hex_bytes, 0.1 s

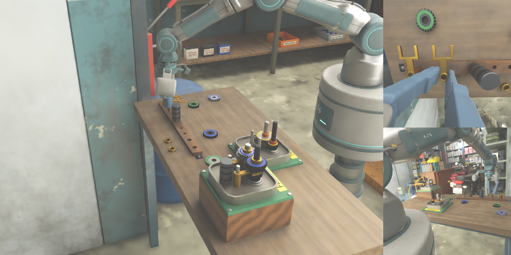R -88 713 1379, -1 100 0, 4 0 -100, 16. Base. Camera 1567, 0 51 86, 100 0 0

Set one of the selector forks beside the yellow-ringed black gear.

80780F75C800800800FEF800800800
